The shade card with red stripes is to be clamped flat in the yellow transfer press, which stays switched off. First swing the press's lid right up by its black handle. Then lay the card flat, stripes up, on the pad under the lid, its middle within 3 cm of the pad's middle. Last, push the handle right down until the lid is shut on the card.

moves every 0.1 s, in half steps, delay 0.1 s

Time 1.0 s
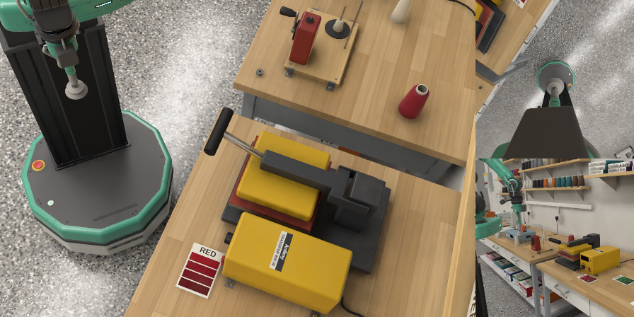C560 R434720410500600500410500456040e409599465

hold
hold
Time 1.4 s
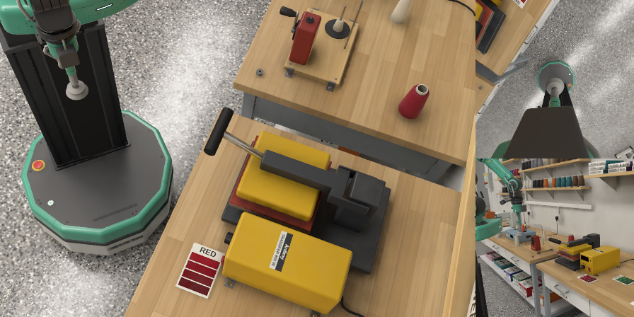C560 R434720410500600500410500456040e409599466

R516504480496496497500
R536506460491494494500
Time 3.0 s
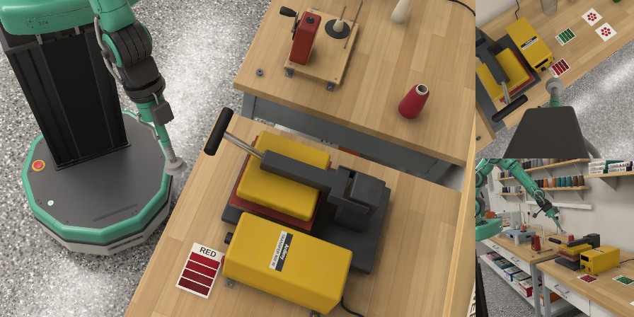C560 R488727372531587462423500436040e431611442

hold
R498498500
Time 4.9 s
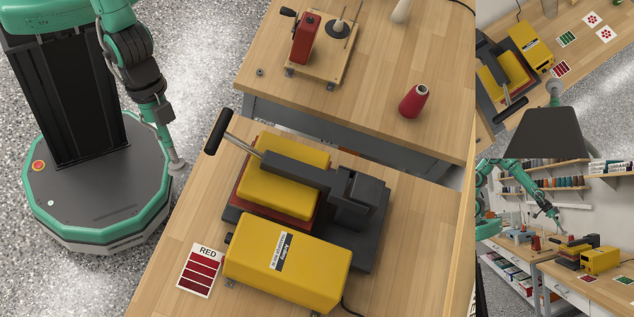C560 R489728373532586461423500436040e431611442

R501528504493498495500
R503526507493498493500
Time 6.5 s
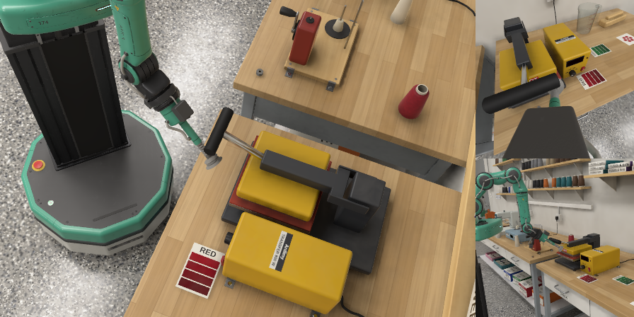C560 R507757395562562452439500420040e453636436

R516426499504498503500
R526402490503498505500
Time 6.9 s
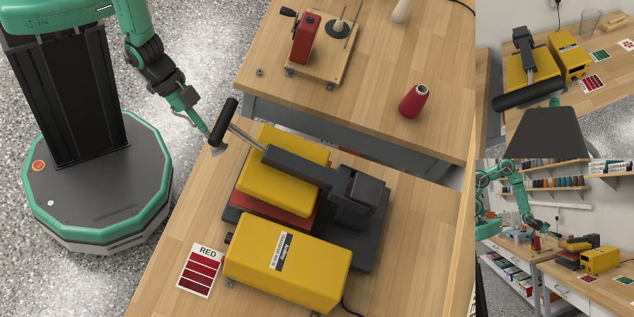C560 R511741395561566456441500419040e445622443

R543394485505498507500
R550396482503496507500
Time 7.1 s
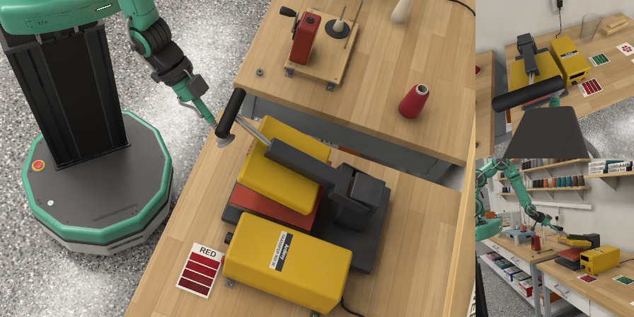C560 R514731394559568458442500419040e441616447

R554400479503496505500
R548418480503498505500
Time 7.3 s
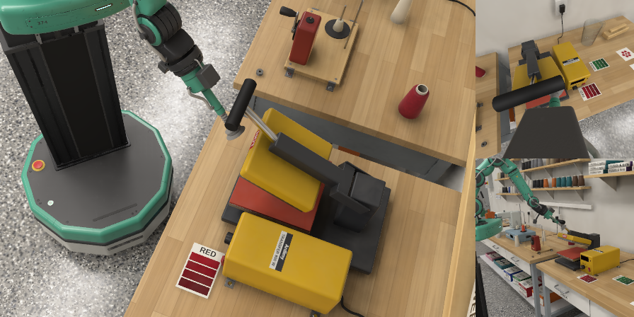C560 R520721392559570460443500418040e438612449

R544434483503498505500
R541444485503498505500
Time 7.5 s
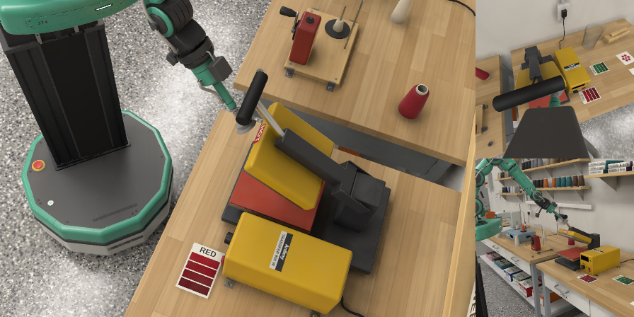C560 R524715391558572461444500417040e437610451

R534452482501500504500
R527462485
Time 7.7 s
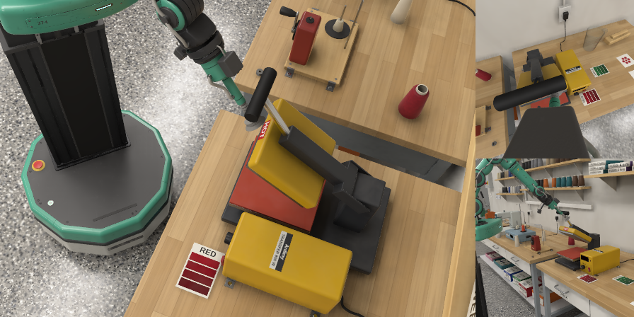C560 R527711390557573461444500417040e437610451

R522470488502498500500
R520474489
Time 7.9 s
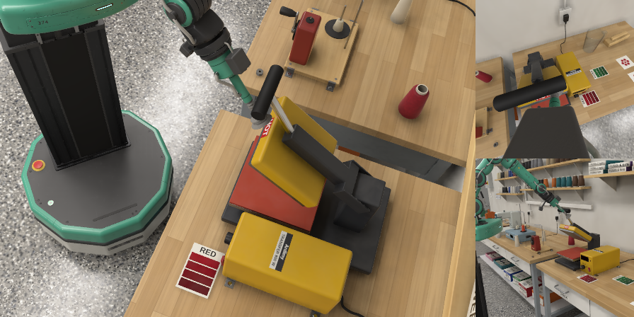C560 R529709390556573462444500417040e438610451

R521474487502498500500
R521474487
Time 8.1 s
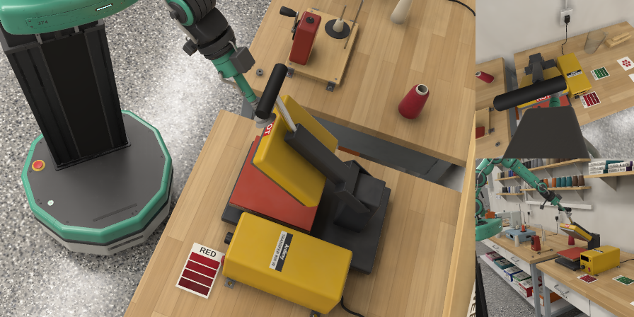C560 R531707389557574463445500417040e438610451

R521474487502500502500
R521474487
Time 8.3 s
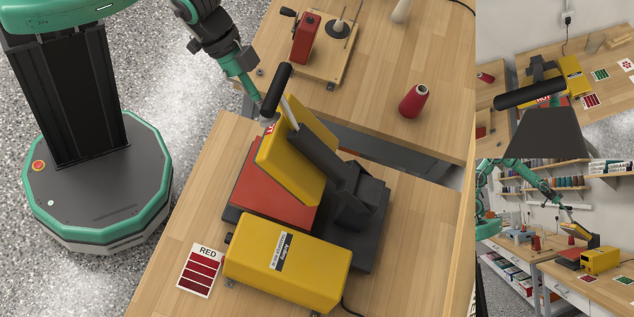C560 R533705388556574463445500417040e439610450

R536460482502498502500
R559444474503496505500
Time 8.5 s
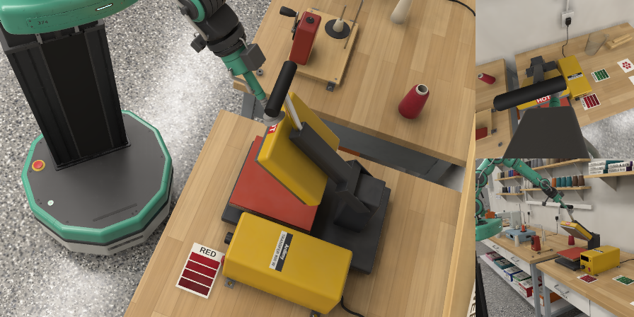C560 R536702387556575464445500416040e440610450

R577436469505496507500
R579442467505498507500
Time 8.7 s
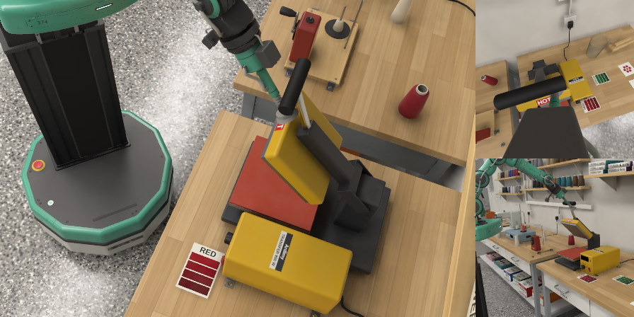C560 R543696385554577466447500415040e444613448

R572450470503498505500
R561460474501498504500
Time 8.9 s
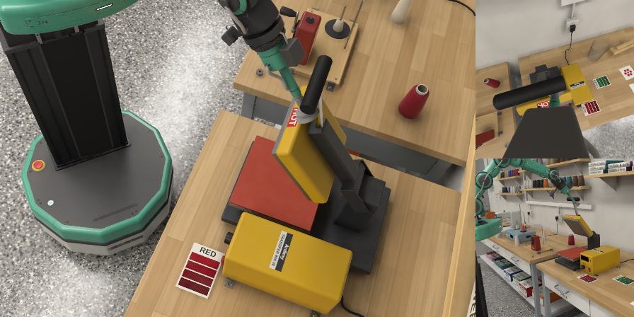C560 R551691382553579468448500415040e449617445

R548468480502498502500
R537476484502500502500
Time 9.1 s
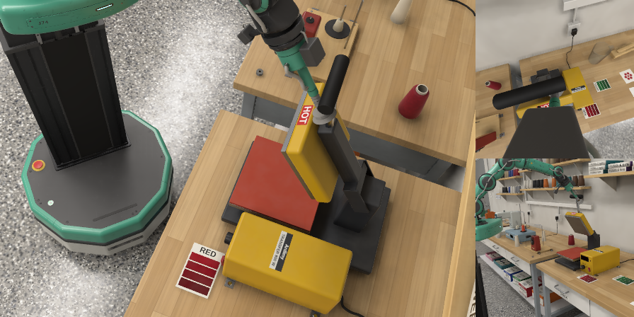C560 R557688380552579468448500414040e453621443

R524484488
R511490494
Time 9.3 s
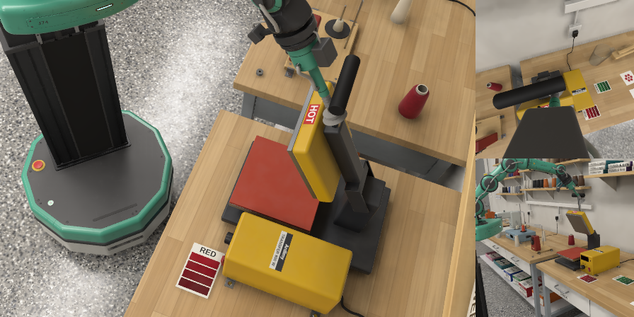C560 R559687379551580469448500414040e456623442

hold
R500494498
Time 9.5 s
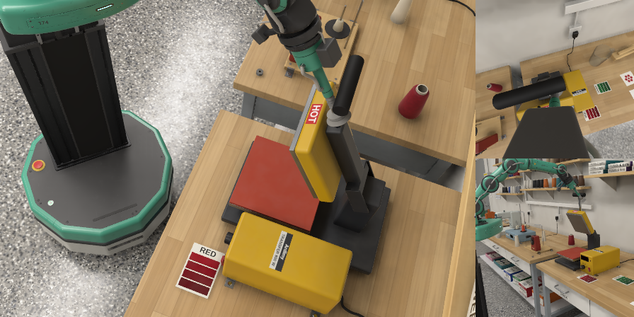C560 R560687379552580469448500414040e456624442

hold
hold
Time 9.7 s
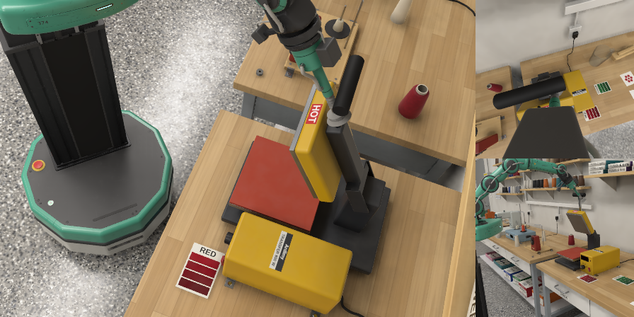C560 R560687379552580469448500414040e456624442

R486500500
R460506505500502498500
R432516508500504500500
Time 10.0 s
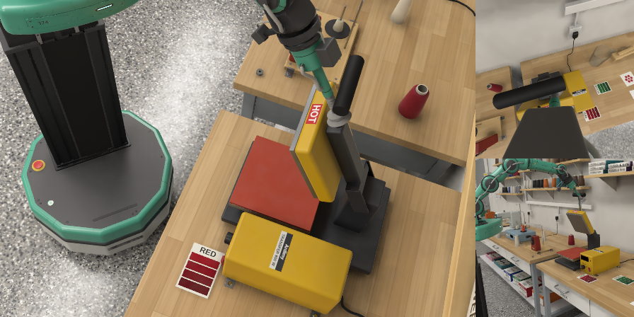C560 R559687379552579468448500415040e453621443

R411524509502506502500
R402532505506508509500
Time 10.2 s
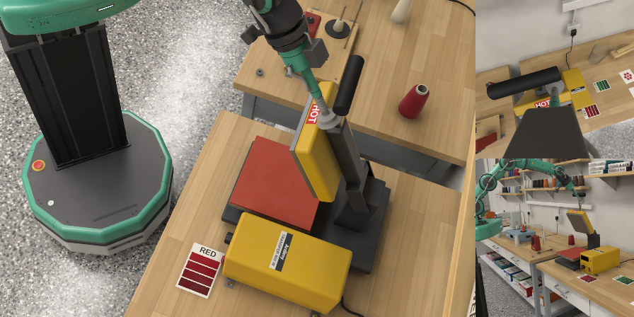C560 R551689380551579467447500415040e447616445

R398542500512510514500
R404552491513512519500
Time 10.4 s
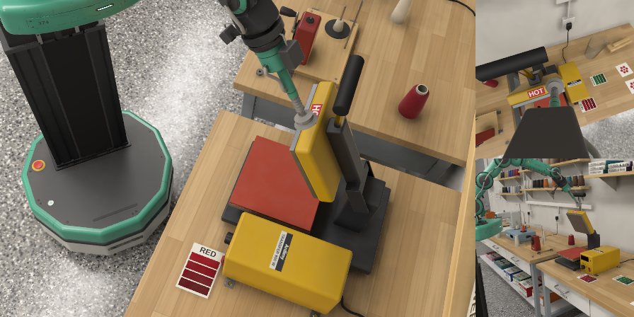C560 R540693380548582468444500417040e443613446

R412566478513512519500
R431578463511512516500
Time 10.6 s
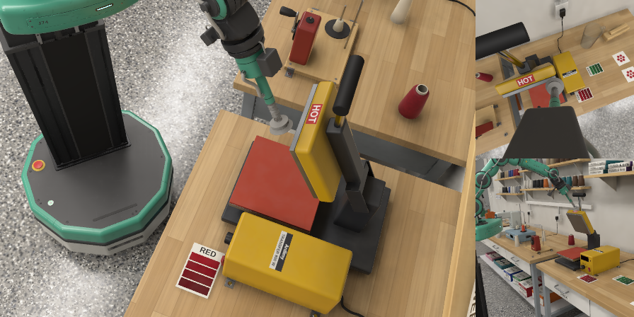C560 R530699379541586470440500420040e442613444

R450586452512514514500
R463590443510514512500
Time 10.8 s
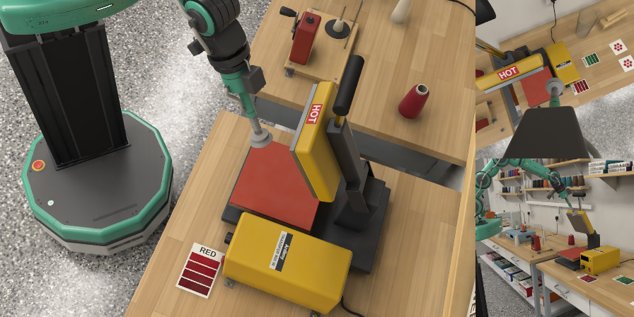C560 R524708375535590472437501422040e444617439

R472590440508512512500
R471592444508510510500
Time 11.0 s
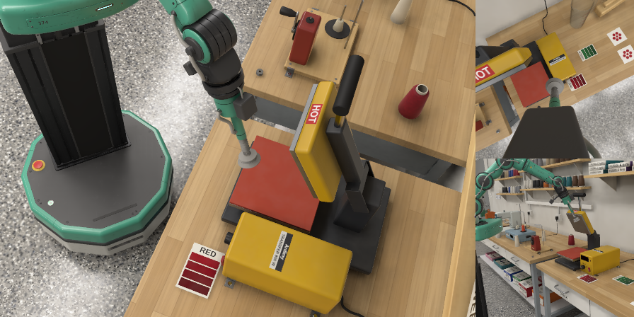C560 R521718368529592474433501426040e447623433

R467592447508510510500
R459590454508512510500
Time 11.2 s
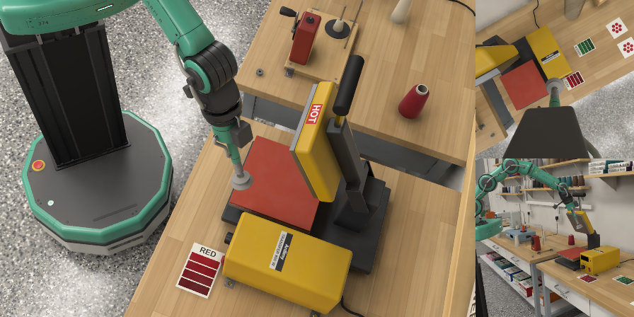C560 R518728362525594477430501428040e450630427

R454592461507512507500
R449594469507510507500
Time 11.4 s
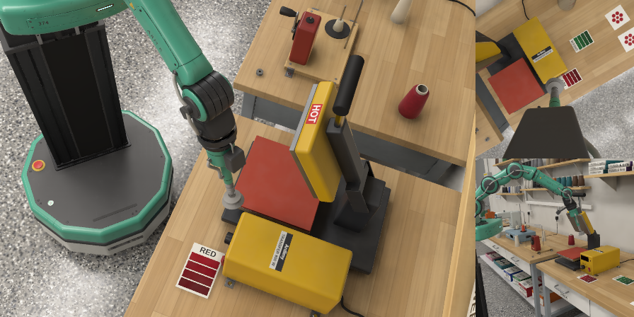C560 R514738357520596479427500431040e451637422

R446594474509510508500
R453594477509510504500
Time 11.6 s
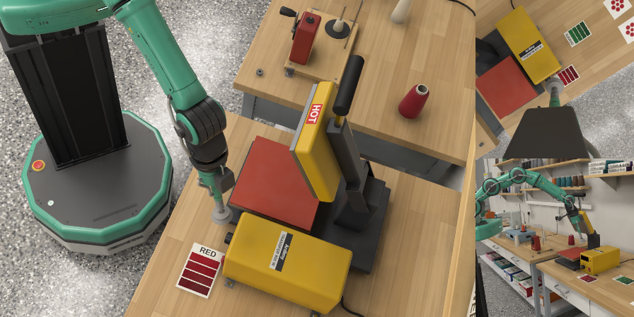C560 R508749354517597481425500434040e451643418

R460596483508508501500
R472598487509504497500
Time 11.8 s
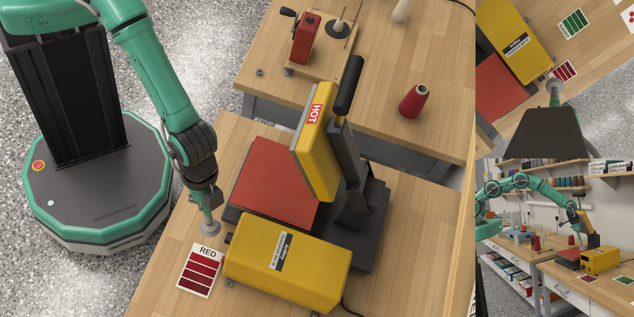C560 R504759352515598485422502437040e451651414

R485600495507502493500
R492584497505500493500
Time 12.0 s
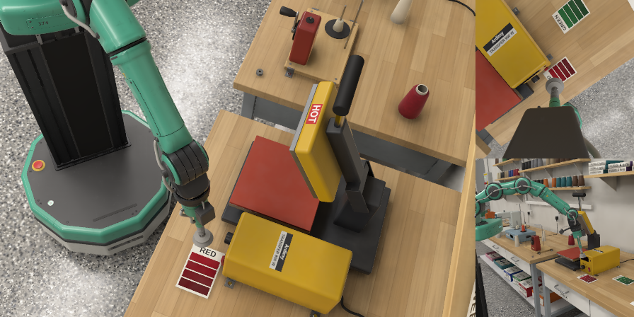C560 R501770350516598488422505438040e451659411

R496564501503500494500
R498538500503500494500
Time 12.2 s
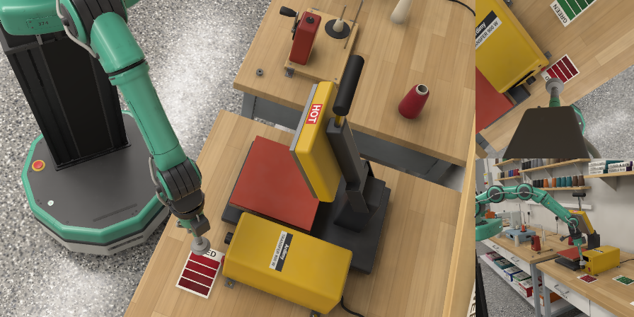C560 R501779350518598490422508438040e451665409

R498520502
R498506500
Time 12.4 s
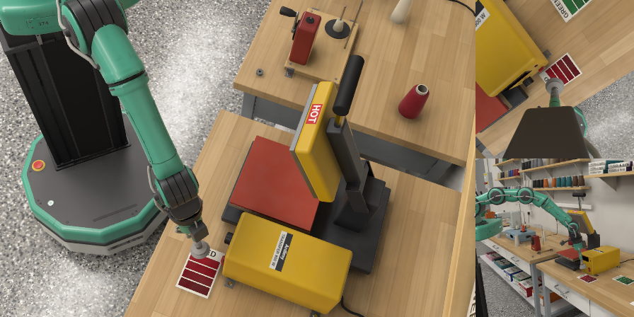C560 R501783350519598491422510438040e450668409

hold
hold
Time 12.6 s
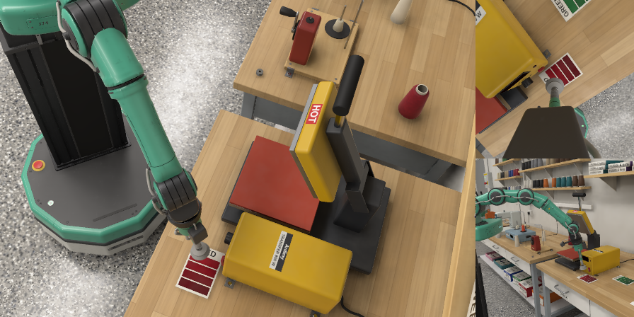C560 R501783350519598491422510438040e450668409

hold
R498498502
hold
R500498502
hold
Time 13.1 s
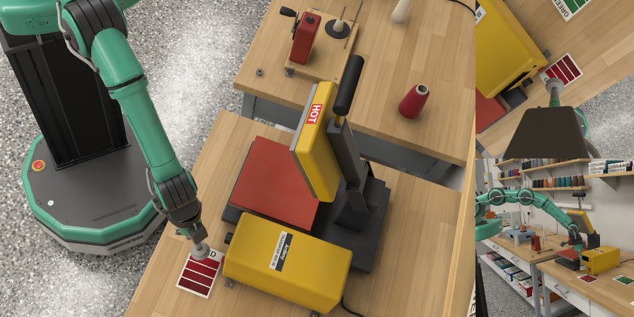C560 R501783350519598491422510438040e451668409

hold
R496500501
R496518501
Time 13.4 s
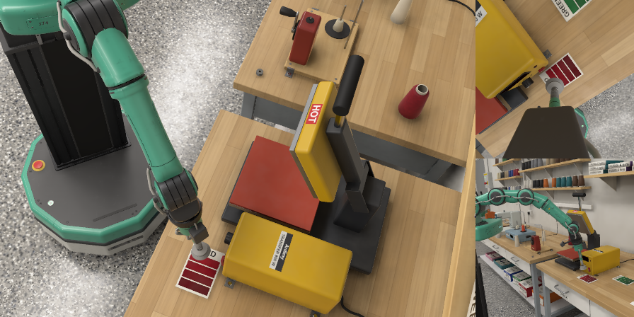C560 R501783350519598491422510438040e451668409

R495540503
R497556504
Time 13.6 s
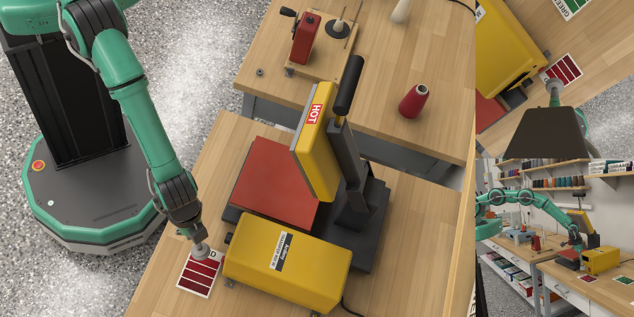C560 R501786350519598491422510438040e451672408

R498556502
R500544500
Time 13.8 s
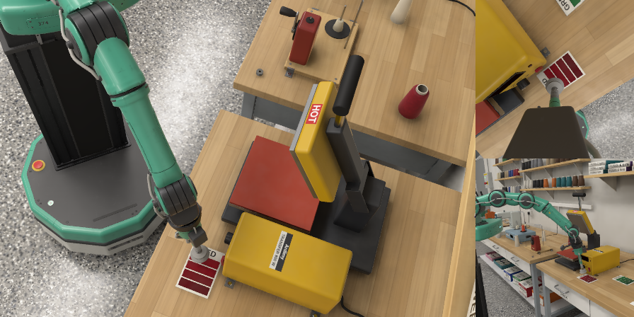C560 R501792351519598491422510438040e451678408

R502532498
R507524497498498498500
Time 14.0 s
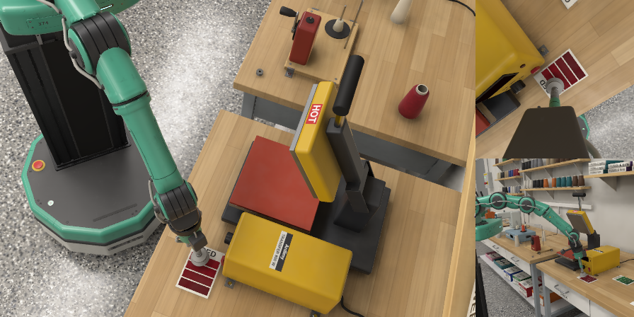C560 R501797350519598491422510438040e451682408

R504520499
R502512498
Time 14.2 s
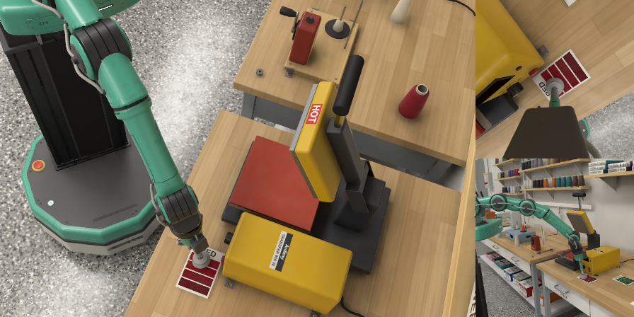C560 R502800350520598491423510437040e451685409

R500508500
hold
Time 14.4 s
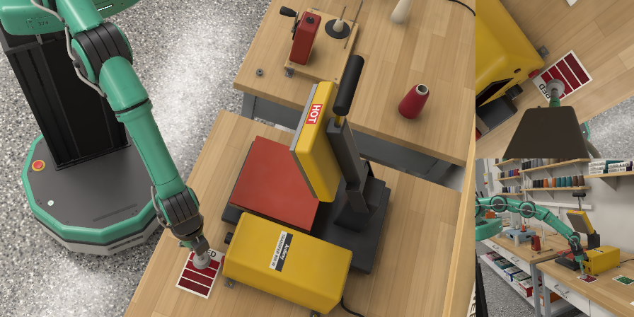C560 R503801350520598491423510437040e451687409

hold
R498500502500500500460
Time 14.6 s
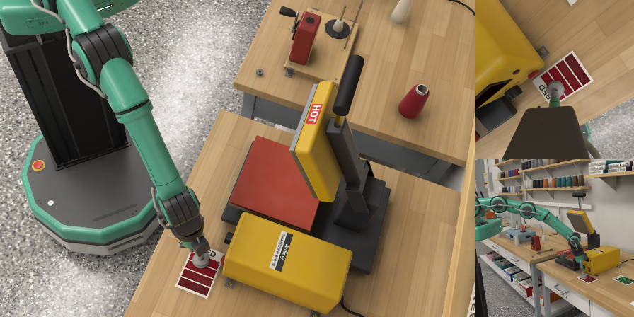C560 R503801350520598491423510437040e451687409

hold
hold
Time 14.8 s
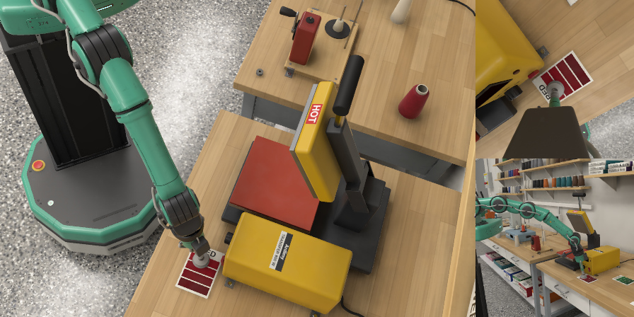C560 R503801350520598491423510437040e451687409

hold
R496498501
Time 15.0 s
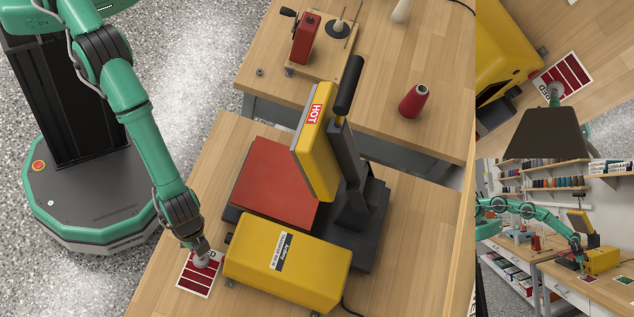C560 R503801350519598491423510437000e451688409

R492488501
R482478501
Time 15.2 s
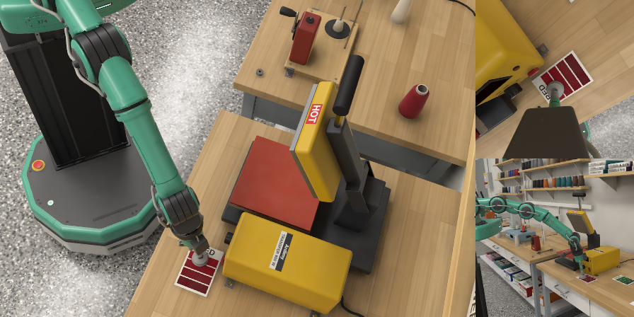C560 R502800351519598491423509437000e451686409

R471466505
R464462510
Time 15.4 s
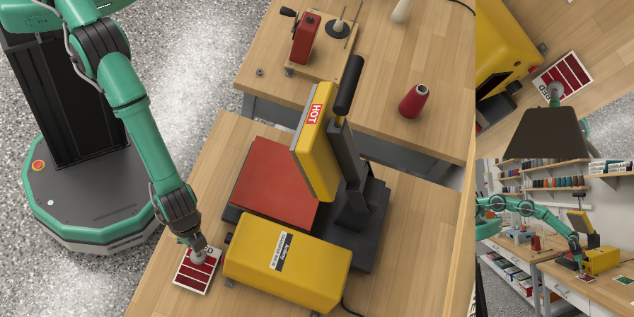C560 R499798351519598491423509437000e450679408

R470458507
R481464505
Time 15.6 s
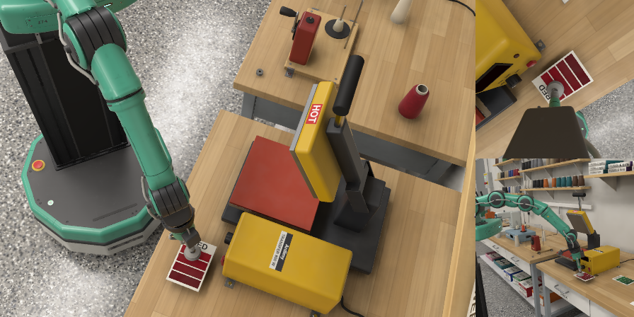C560 R496793353520598491423509437000e449672408

R492476501
R496488499
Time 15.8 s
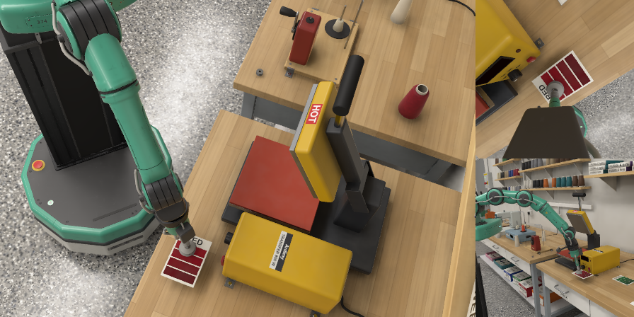C560 R494789353519598491423509437000e448668408

hold
hold
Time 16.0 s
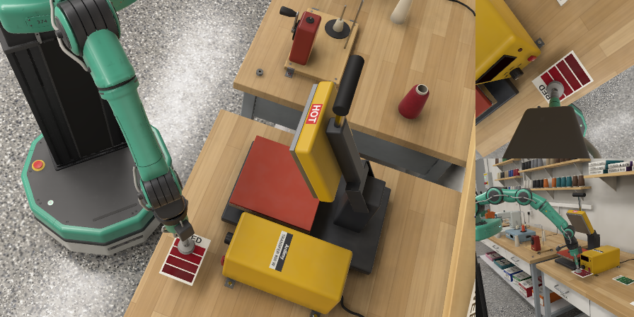C560 R494788353519598491423509437000e448668408

hold
R501500496498500498500
R502498498
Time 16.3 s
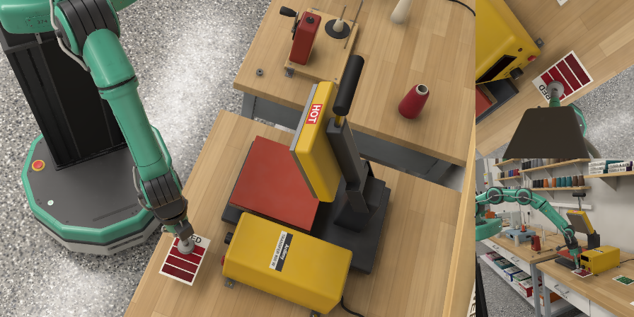C560 R494788353519598491423509437000e448668408

R506482513
R510462532
